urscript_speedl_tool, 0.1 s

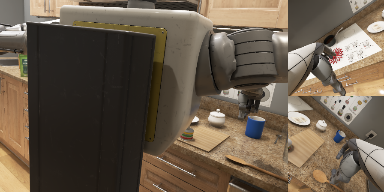R 394 256 814, 0 100 0, 59 0 81, 21, tips 15 24 122, 17 77 124, 6 47 80, -11 44 71. L -223 147 1147, 0 100 0, -46 0 -89, 104, tips 9 10 133, 25 -112 135, 6 -113 135, -11 -113 131. Base. Camera 424, 3 25 97, 99 -10 0

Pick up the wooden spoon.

speedl(in_tool([-0.210, -0.016, 0.106, -0.01, 0.01, 0.14]), a=5) # right
rq_move(213) # right
set_thumb([0.000, 0.000, 0.000]) # right
set_index([-0.001, -0.020, 0.001]) # right
set_middle([0.000, 0.000, 0.000]) # right
set_ring([0.000, 0.000, 0.000]) # right
speedl(in_tool([0.000, 0.000, 0.000, 0.00, 0.00, 0.00]), a=5) # left
rq_move(0) # left
set_thumb([0.000, 0.000, 0.000]) # left
set_index([0.000, 0.000, 0.000]) # left
set_middle([0.000, 0.000, 0.000]) # left
set_ring([0.000, 0.000, 0.000]) # left
set_base([0.000, 0.000, 0.00])
